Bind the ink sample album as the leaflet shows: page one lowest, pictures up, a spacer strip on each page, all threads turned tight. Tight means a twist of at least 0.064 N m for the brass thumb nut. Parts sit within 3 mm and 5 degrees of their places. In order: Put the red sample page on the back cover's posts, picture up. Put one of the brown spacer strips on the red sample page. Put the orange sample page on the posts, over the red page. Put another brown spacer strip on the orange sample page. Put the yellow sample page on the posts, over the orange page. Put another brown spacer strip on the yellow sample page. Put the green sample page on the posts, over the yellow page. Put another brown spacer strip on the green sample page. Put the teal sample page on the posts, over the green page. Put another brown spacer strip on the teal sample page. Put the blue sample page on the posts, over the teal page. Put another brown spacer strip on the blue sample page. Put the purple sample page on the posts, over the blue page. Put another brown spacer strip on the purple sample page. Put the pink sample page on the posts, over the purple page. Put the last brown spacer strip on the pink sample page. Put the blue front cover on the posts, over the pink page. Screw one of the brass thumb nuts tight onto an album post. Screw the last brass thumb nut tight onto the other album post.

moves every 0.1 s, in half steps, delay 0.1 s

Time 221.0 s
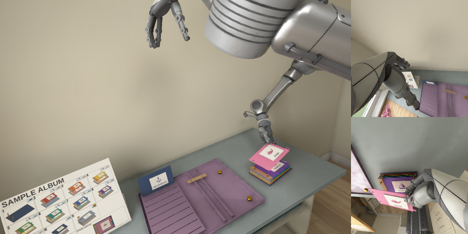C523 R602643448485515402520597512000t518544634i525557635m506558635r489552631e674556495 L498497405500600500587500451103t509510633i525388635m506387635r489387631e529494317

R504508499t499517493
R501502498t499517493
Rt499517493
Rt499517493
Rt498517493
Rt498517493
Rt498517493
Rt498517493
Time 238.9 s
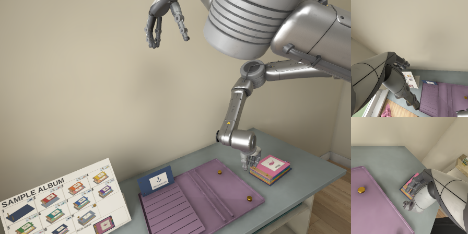C523 R557645415489599504567504574027t515529634i525572635m507572636r489573631e584548450 L497497405500600500587500451103t509510633i525388635m506387635r489387631e529494317

R381472521505456526500
R382472523505456526500
R380472524508458527500
R380472524508458527500
R380472524506456527500
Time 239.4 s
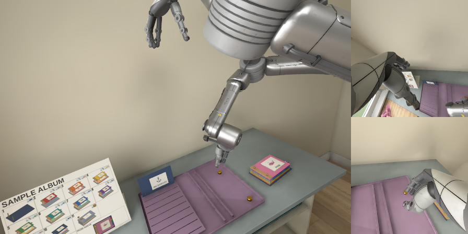C523 R524638420467594501532510594027t515529634i525572635m506572636r489573631e581539444 L498497405500600500587500451103t509510633i525388635m506387635r489387631e529494317

R380472524506456527500
R380472526506456527500
R380472526505456526500e493508491
R380474526505458526500
R382474525506458527500
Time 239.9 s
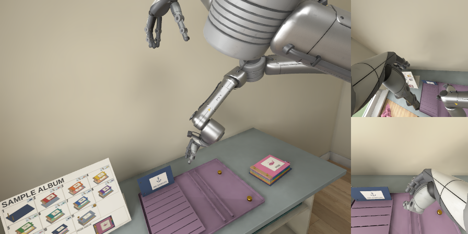C523 R490631425450586488490509599027t515529634i525572635m506572636r489573631e580537442 L498497405500600500587500451103t509510633i525388635m506387635r489387631e529494317

R392482522505460526500
R414500518504468522500
R442516515502478516500
R471526508503488510500
R493524504502496506500
